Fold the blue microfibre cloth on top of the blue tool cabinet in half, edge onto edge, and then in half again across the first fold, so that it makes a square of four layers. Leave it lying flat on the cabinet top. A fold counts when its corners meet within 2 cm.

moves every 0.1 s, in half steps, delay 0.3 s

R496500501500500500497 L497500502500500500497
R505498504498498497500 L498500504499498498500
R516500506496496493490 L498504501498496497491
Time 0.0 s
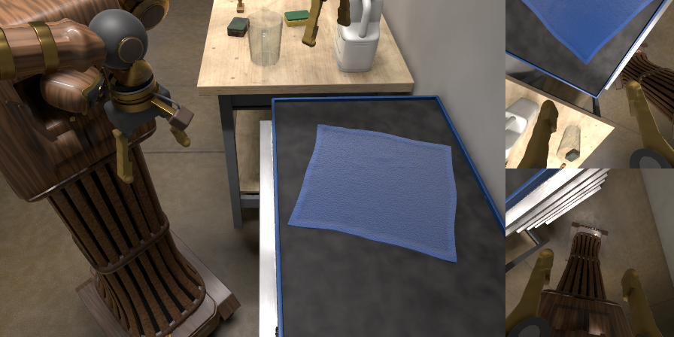C548 R451618356500600500429500429100e388546317 L530603430499600499429499430100e457518427

R536502507491492487500 L500512500496492493500
R556504508488490479492 L502518499495488489492
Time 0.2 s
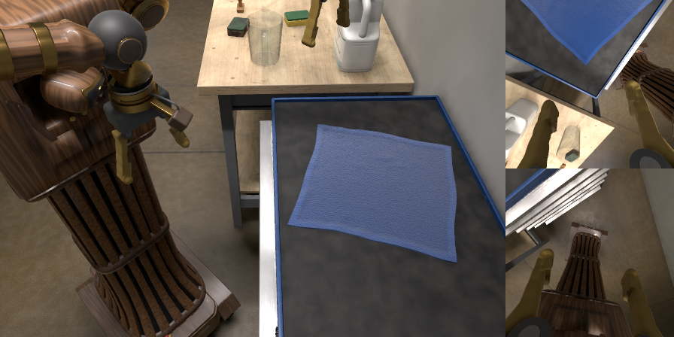C548 R451618356500600500429500429097e388546317 L530603430500600499429499429097e457518427

R570504508485486474500 L503522498494484487500
R576504509483484471492 L503524498493482486492
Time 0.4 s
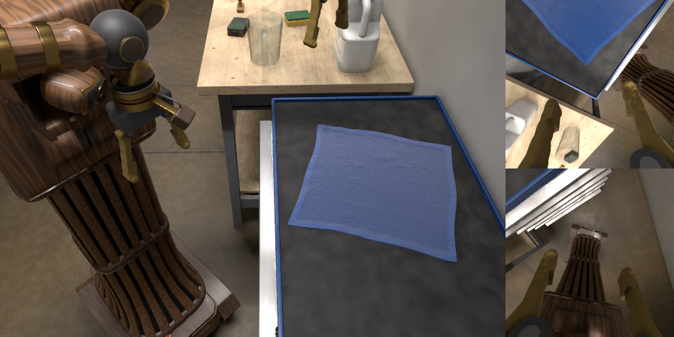C548 R454618356503600498431500428090e389546319 L530604430501600498431500428090e456518427

R579504510482484469500 L502526496491482487500
R579504510482484469492 L502526496491482487492
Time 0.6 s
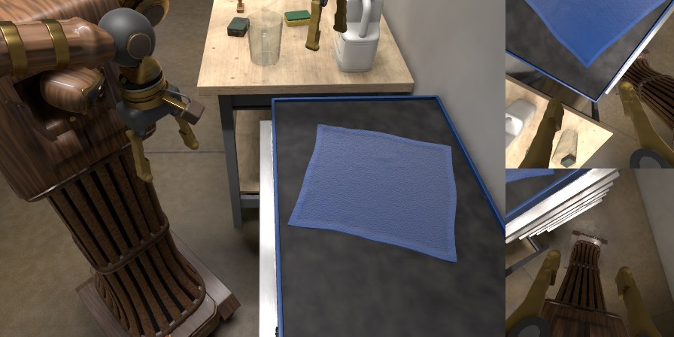C548 R460619357511599494434502425082e391546321 L530606430505600497434501425082e456518427

R579504510482484469500 L502526496491482487500
R579504510482484469492 L505524497493482486492
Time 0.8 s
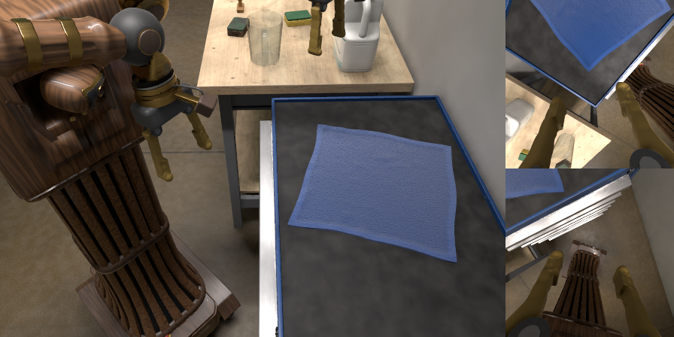C548 R467620357520597489438504422074e394546324 L531608429510599495438502421075e455518427

R580504511482484469500 L503524498493482486500
R580504511483484471492 L503524498493482486492
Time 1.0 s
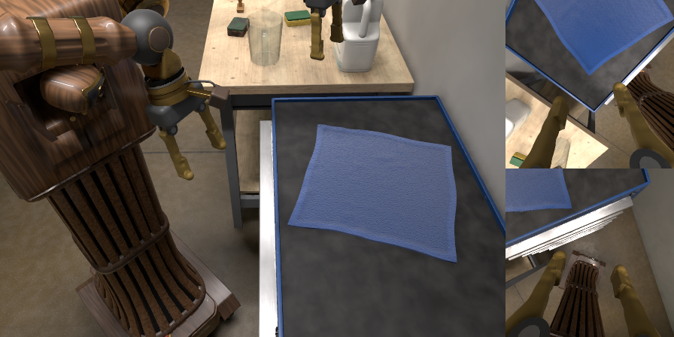C548 R476620358531594484443505418064e397546327 L531611428515599492444502417064e455517428

R580504511483484471500 L503524498493482486500
R579502510482484469492 L503526498491482487493
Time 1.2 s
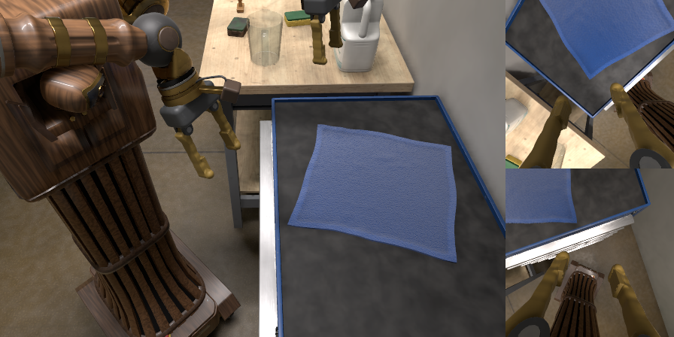C548 R482621358538590481446505416059e399547330 L532613428518598491448502415060e455517428

R577502511482482469500 L503526498491482487500
R577502511482482469493 L503526498491482487493
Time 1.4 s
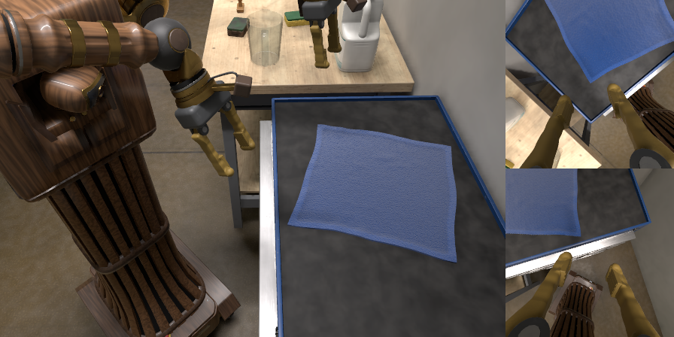C548 R489621359547586478451505413052e402548334 L532615427523597490453502412052e455517429

R575504512483484471500 L503524498493482486500
R573504511483484471500e538562513 L503522498493482486497
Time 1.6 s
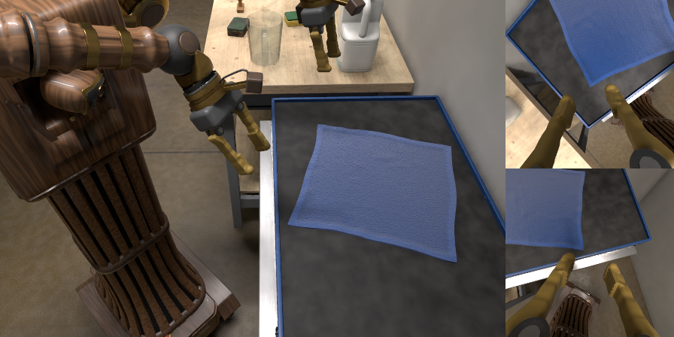C548 R497622359555580476456504410044e405549337 L533618427528595489458502409046e456517430

R560502510486486476500e533568499 L502518499494484487500
R543502507489490481500e527566489 L501512502494490492500
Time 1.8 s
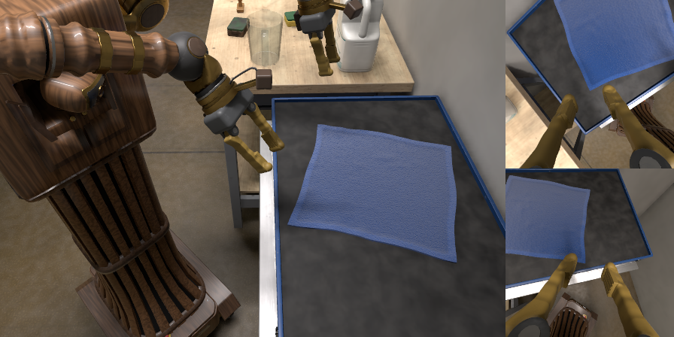C548 R504622360563573475461502408038e407552340 L534620426532594488463501407039e457517432

R525500505e517552489 L499508503497494495500
R508500504498498494497
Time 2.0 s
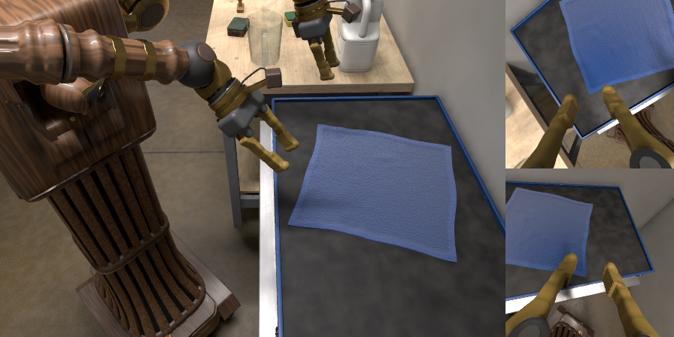C548 R510622361570567475465501406038e410555341 L534622426537592488468501405036e457517434

hold
hold
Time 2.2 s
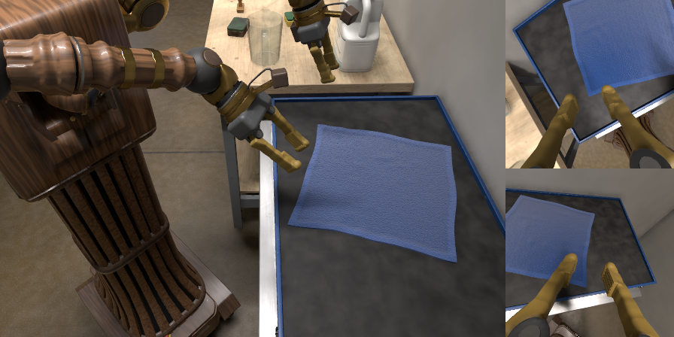C548 R513623361573563475467500406038e411559340 L534623426538592488470500405036e458516436

hold
hold
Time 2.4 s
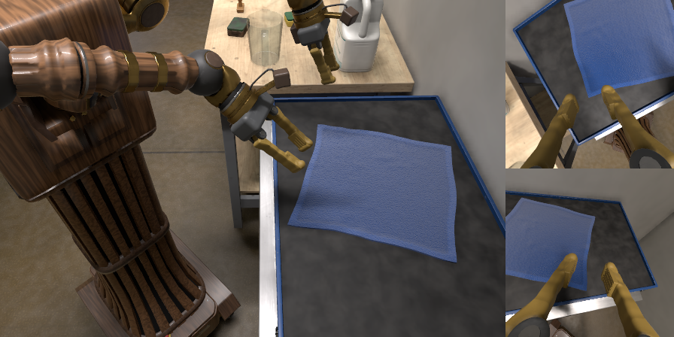C548 R514623361574562475468500405035e411559340 L534624426539591488470500404036e459516436

hold
hold
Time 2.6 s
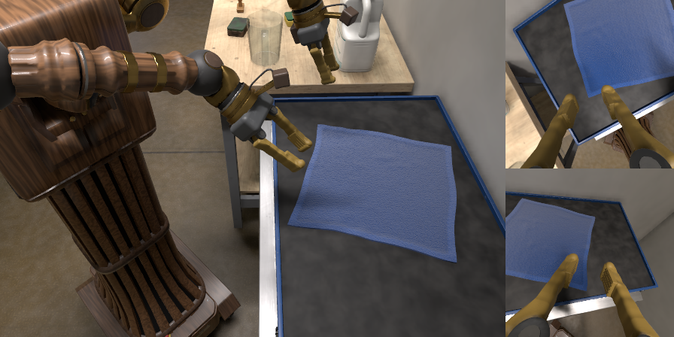C548 R514623361574562475468500405035e411559340 L534624426539591488470500404036e458516436

hold
R495498503 L497496507
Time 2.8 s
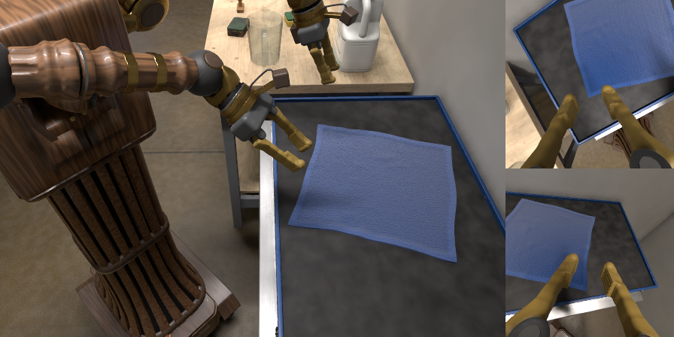C548 R514623361574562475468500405035e411559340 L534624426539591488470500404036e458516436

R493498504 L496496508
L496496508
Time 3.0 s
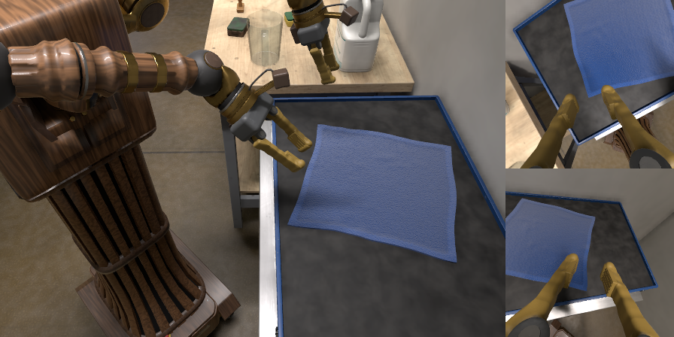C548 R514623361574562475468500405035e411559340 L534624426539591488470500404036e458516436

hold
hold
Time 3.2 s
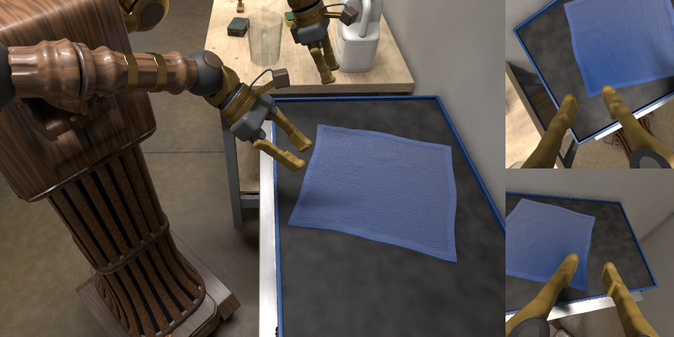C548 R514623361574562475468500405035e411559340 L534624426539591488470500404036e458516436

hold
R497504502 L498504504e520526458
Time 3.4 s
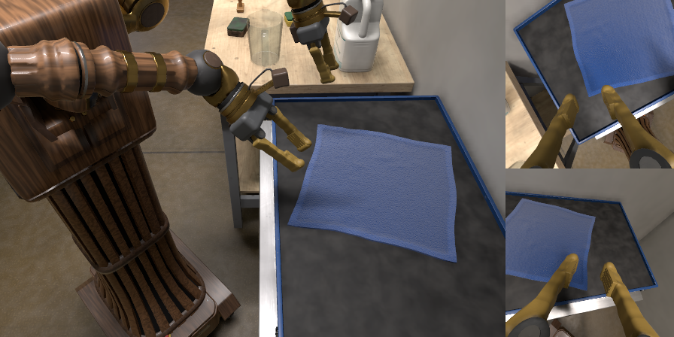C548 R514622362574562475468500405035e411559340 L534623426539591488470500405036e458516437

R497516502e507540496 L498516504e520538458
R495534503e507556496 L498534504e520554458
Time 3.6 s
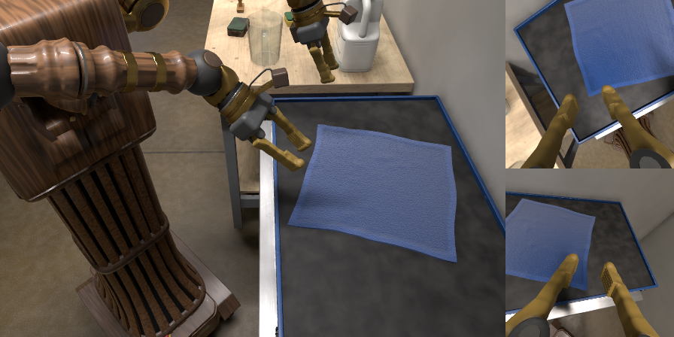C548 R514622362574562475468500405035e411559340 L534623426539591488470500405036e458516437

R495550503e508570494 L498548504e523566466
R495562503e509578496 L499562506e529572471
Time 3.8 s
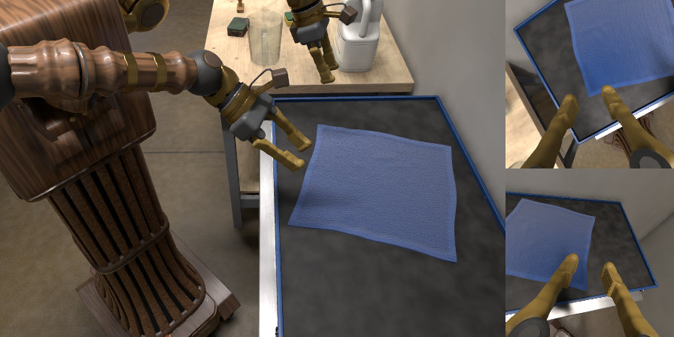C548 R514623362574562475468500405035e411560340 L534624426539591488470500405036e458517436

R497558502e508578494 L497558507e525572469
R497556502e508576494 L496556505e523572466
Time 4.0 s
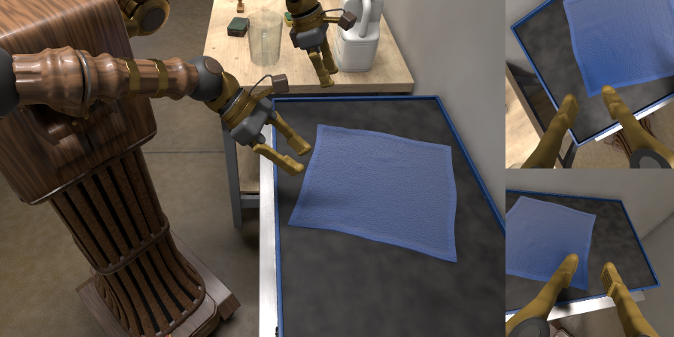C548 R514628362574562475468500405035e411564340 L534629426539591488470500404036e459521436

R496550501e507572496 L498548504e518570462
R494550502e507572496 L498548504e519570463
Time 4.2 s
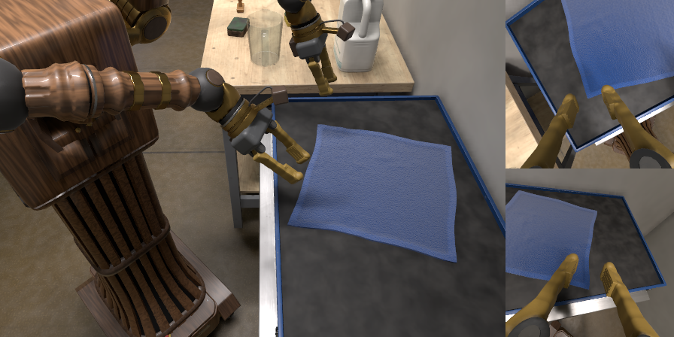C548 R514634362574562475468500405035e412569340 L534635426539591488470500405036e460526437

R494550502e507572496 L499548506e519570463
R497548502e507572496 L499548506e519568463
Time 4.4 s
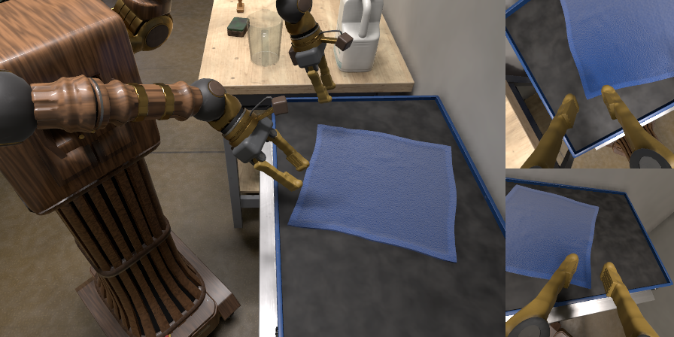C548 R514638362574562475468500405035e412574340 L534639426539591488470500405036e460531437

R497548502e507572496 L498548504e519568463
R497544502e507570496 L497544502e516566463
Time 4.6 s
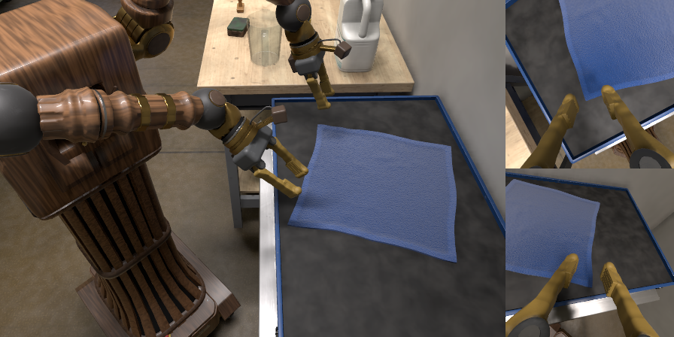C548 R514643362574562475468500405035e412579340 L534644426539591488470500405036e460536437

R495538503e504564495 L498536504e508564458
R496522501e504550495 L498522504e507550457
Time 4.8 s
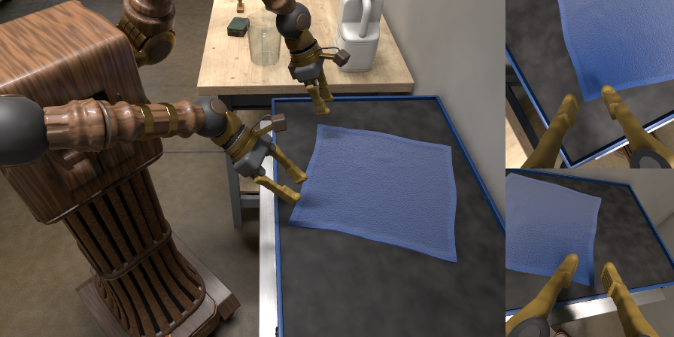C548 R514647361574562475468500405035e412583340 L534648426539591488470500404036e460540437

hold
hold
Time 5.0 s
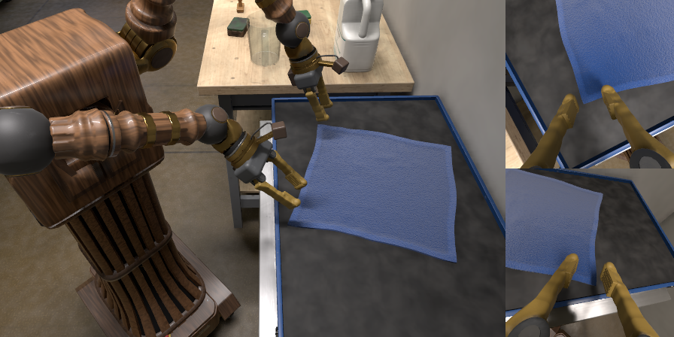C548 R514652362574562475468500405035e412587340 L534653426539591488470500404036e459544436

hold
hold
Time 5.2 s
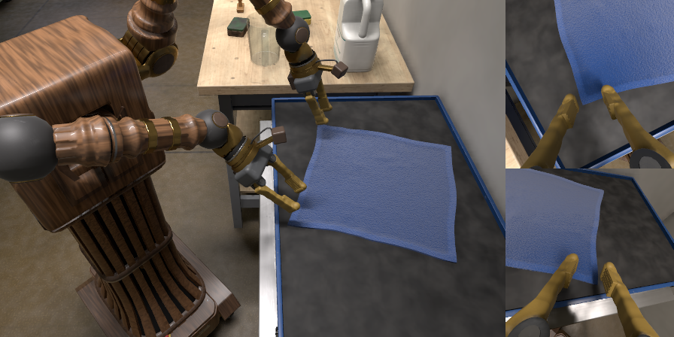C548 R514652361574562475468500405035e411589340 L534653426539591488470500404036e458547435

hold
R486512504499502498500 L497512502500502500500
